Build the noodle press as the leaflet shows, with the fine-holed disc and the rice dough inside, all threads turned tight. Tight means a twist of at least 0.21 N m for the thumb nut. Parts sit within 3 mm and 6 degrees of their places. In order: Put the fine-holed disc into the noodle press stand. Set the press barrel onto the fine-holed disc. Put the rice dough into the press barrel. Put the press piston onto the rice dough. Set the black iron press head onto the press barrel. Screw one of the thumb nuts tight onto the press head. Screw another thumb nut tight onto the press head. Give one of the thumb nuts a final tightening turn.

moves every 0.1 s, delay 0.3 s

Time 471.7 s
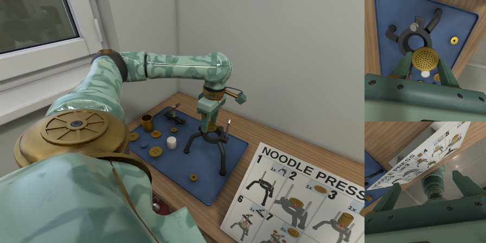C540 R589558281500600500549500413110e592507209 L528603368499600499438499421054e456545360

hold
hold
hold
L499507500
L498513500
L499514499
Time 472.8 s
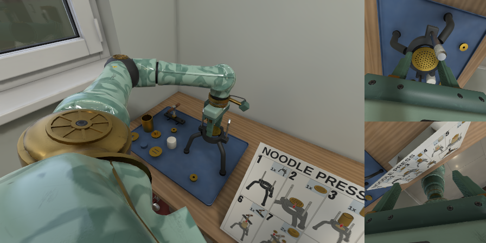C540 R589558281500600500549500413110e592507209 L530613370500600500438500422054e459548360

hold
L499501499
hold
L499499500
L496490502501496500500
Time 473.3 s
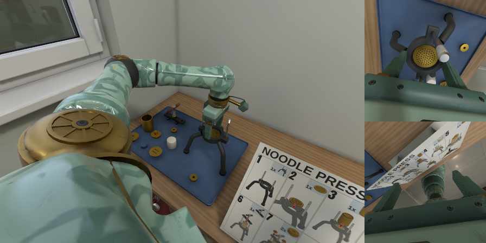C539 R589558281500600500549500413110e592507209 L530613370500600499438500421075e459548361

L491481505501489500500
L479480511501473500500
L467486517501459501500
L460495521501451501500
L458502522501449501500
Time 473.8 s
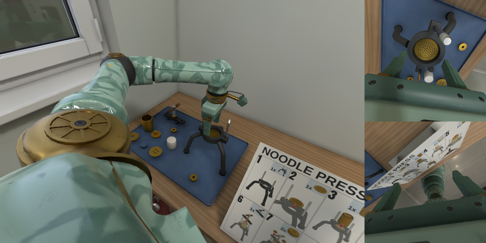C539 R589558281500600500549500413110e592507209 L526608373500600501454501411075e455546360

L459506522501449501500
L459507522502449500500
L459507521503449500500
L459507521503449501500
L460507522503450500500
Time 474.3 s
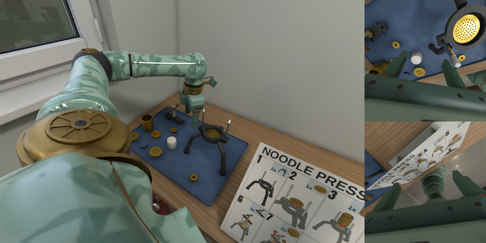C540 R589558281500600500549500413110e592507209 L505608384497600501544503410075e440543356

L460507522503449500500
L459506522504449500500
L459506522504450500500e487498493
L459507522504450499500e488500494
L460507521505450499500
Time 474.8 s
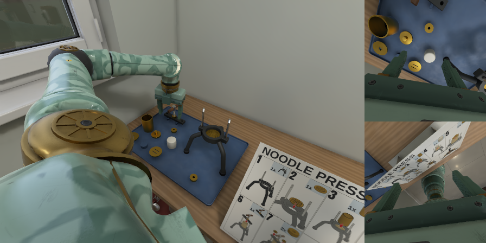C540 R589558281500600500549500413110e592507209 L484613396494600503598506484075e431540351

L461509521505450499500
L462511519505453500500
L472512515504465500500
L482512510503478500500
L492508504502490500500
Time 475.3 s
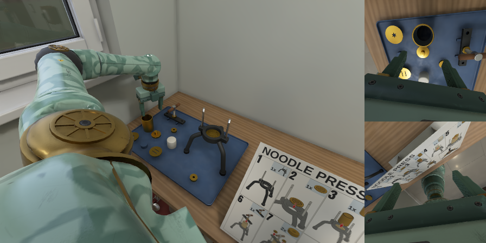C540 R589558281500600500549500413110e592507209 L463617408492600504573503568075e428539349

hold
hold
hold
hold
hold
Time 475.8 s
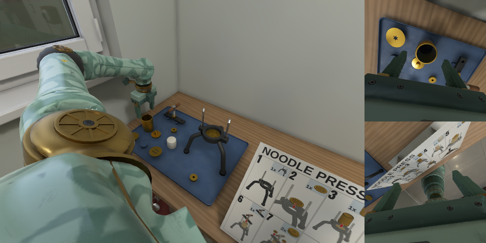C539 R589558281500600500549500413110e592507209 L458621411491599505557501582075e428539350

L501509500
L502518501
L501524502
L499525502
L499521501
L498516500
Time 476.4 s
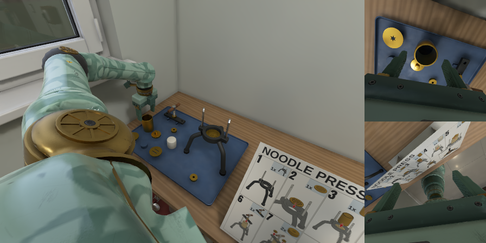C540 R589558281500600500549500413110e592507209 L458627411491599505557501582075e431541351

L499509500
hold
hold
hold
hold
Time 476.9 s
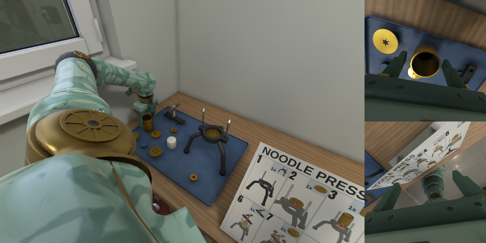C540 R589558281500600500549500413110e592507209 L458635412491599505557501582075e434543353

hold
hold
L500499499
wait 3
L500499500500500500460
L500499500500500500460
L500500500500500500460
L500500500500500500490
L500494499500500500490
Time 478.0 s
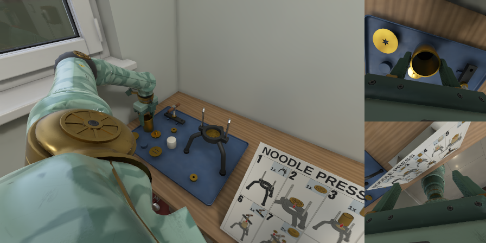C540 R589558281500600500549500413110e592507209 L458635412491599505557501582056e434543353

L500484499500500500490
L501470498500502500500
L504456495499506500500
L511453488498514500500
L521457479497525499500e484492490
L529466471496535499500e487496491
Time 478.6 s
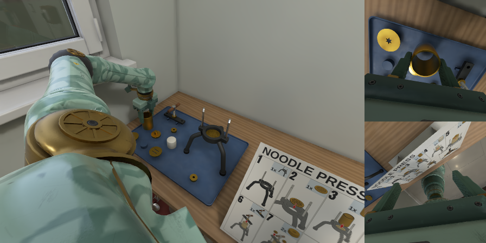C540 R589558281500600500549500413110e592507209 L459626411491599505559501580056e430540350

L534476466495542500500e492498494
L537484462495546500500e497500498
L539487461495548499500e500500500
L539488461495548498500e504502503
L540488460496548498500e505504504
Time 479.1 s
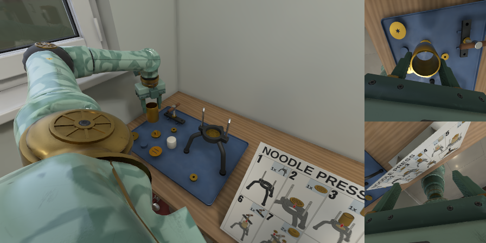C540 R589558281500600500549500413110e592506209 L472608398494600504594504535056e424537346

L540488461496548498500
L540488460497549498500
L540489460497549497500
L540489461498549497500
L539488466498549496500
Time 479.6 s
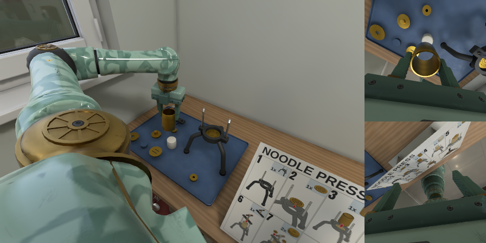C540 R589558281500600500549500413110e592507209 L492602377498600500587501450056e427539349

L539488473499548496500
L539488484499547496500
L538488497500547496500
L537489511500547495500
L534491523501544495500
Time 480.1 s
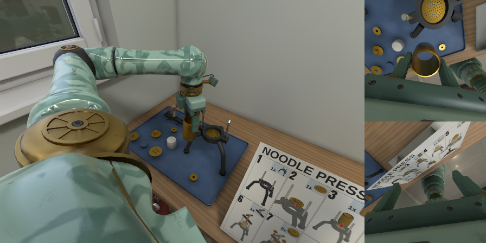C540 R589558281500600500549500413110e592507209 L512597360503600497516496401056e440541356

L527497525502535496500e526502507
L517503518502523497500
L509504510501512498500
L502502504
L499500501501501500500
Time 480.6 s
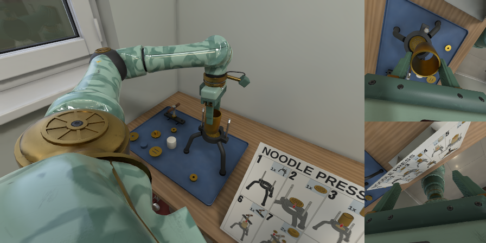C540 R589558281500600500549500413110e592507209 L529594368507600493443498418056e455543360

hold
hold
hold
L500504499
L500510498
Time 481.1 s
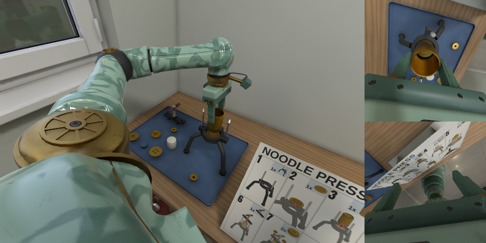C540 R589558281500600500549500413110e592507209 L531596370507600493437499422056e455544360

L500512498
L499511499
L499510500
L499509500
L500505499
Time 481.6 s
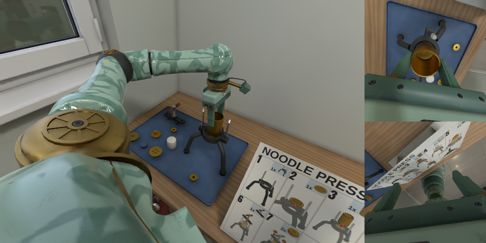C540 R589558281500600500549500413110e592507209 L531601369507600493437499422056e455545360

hold
hold
hold
L499500499500500500510
hold
hold
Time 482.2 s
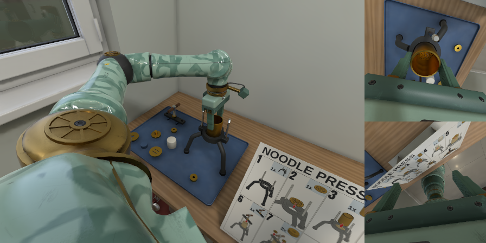C540 R589558281500600500549500413110e592507209 L531603370507600493438499422056e456546360

L500500500
L500494500
L500484500
L497475502
L491471507
L483482515500500501500
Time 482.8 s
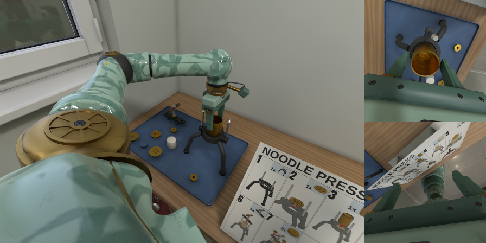C540 R589558281500600500549500413110e592507209 L531601370507600493437499422066e455545360

L475506524501500502500
L469525527501500502500
L466531526502500502500
L463532520502500502500
L460532513502500502500
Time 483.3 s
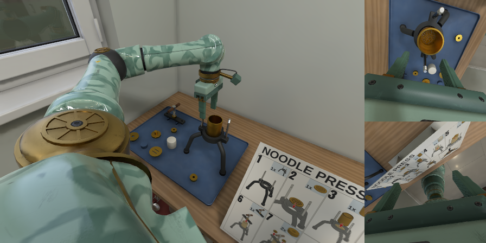C540 R589558281500600500549500413110e592507209 L521598379505600494437499422066e449544359

L458532505502500502500
L458531497502500502500
L459530492502500502500
L463528491502500502500
L472525493
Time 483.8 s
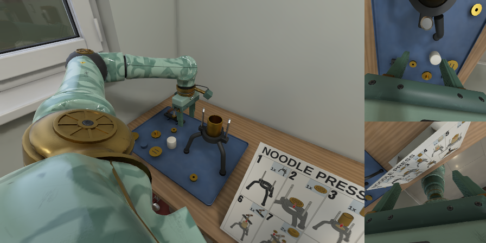C540 R589558281500600500549500413110e592507209 L500616385502600497438499422066e437542354

L485520496
L494513498
L498506499
hold
L500499499
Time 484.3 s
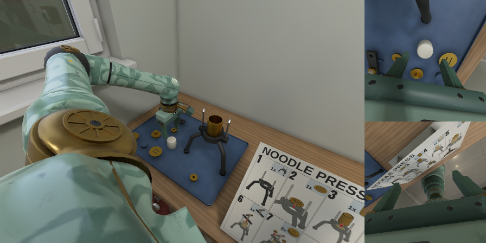C540 R589558281500600500549500413110e592507209 L488628382500600499438499422066e431540351

hold
L500505500500500500493
L501514500
L502521500
L501525500
L500524499
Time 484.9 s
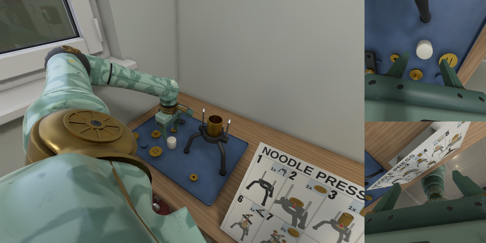C539 R589558281500600500549500413110e592507209 L488630382500600499438499422058e432541352

L499520500
L500514500
L500506500
hold
hold
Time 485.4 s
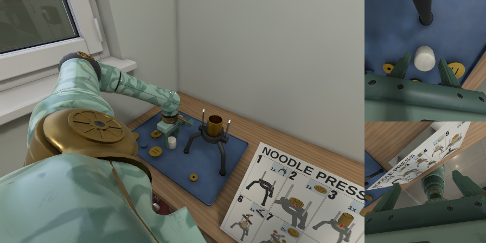C540 R589558281500600500549500413110e592507209 L488642382500600499438499422059e437545354

hold
L500499500500500500497
L500499500500500500496
hold
L500499499500500500497
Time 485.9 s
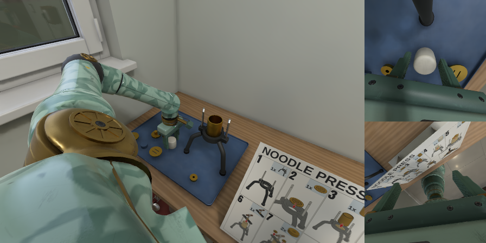C540 R589558281500600500549500413110e592507209 L489643382500600499438499422055e437545354

hold
L500500500500500500497
hold
L499500499500500500497
hold
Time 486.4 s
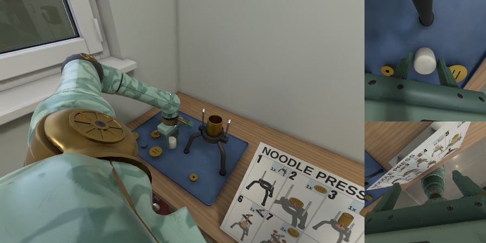C540 R589558281500600500549500413110e592507209 L489643382500600499438499422049e437545354

L500499500500500500497
hold
L500499500500500500497
hold
hold
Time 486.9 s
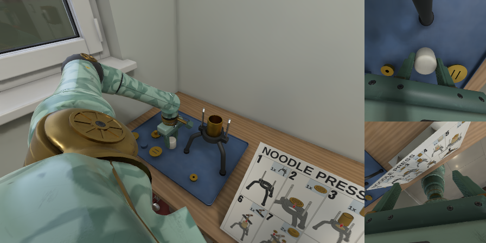C540 R589558281500600500549500413110e592507209 L489643382500600499438499422043e437545354

L500494499501500500496
L500484499501500500509
L500470499500500500497
L500457500499500500496
L500449500
L500446499e483491491
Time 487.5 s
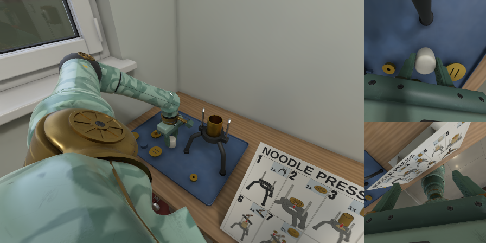C540 R589558281500600500549500413110e592507209 L489638382500600500438500422040e434542353

L502455498
L502476498
hold
L500500500
hold
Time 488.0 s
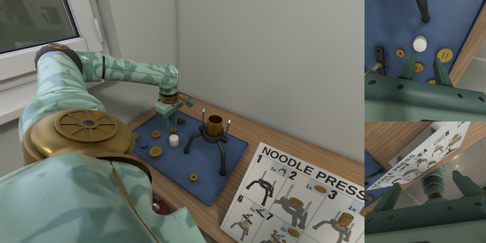C539 R589558281500600500549500413110e592507209 L489614382500600500438500422036e428538349

L500499499500500500523
L501501501
L502504504
L503516507
L504530508
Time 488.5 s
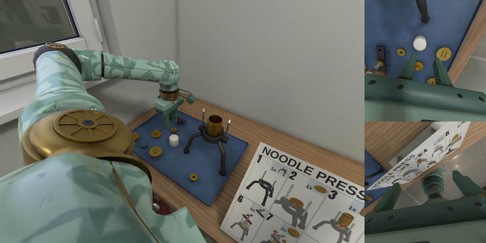C540 R589558281500600500549500413110e592507209 L489613382500600499437499422050e428538349

L504533506501500500500
L502526503
L500515501
L500506500
hold
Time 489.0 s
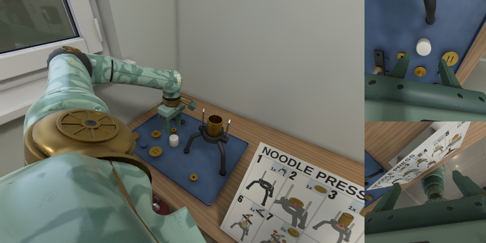C540 R589558281500600500549500413110e592507209 L491625385500600499438499422059e433542353

hold
L500501500
L499509500
L499518500
L500524500
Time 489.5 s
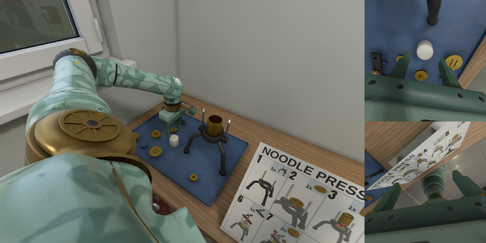C540 R589558281500600500549500413110e592507209 L491628385500600500438500422059e434542353

L500526500
L500522500
L500516499
L500509500
hold
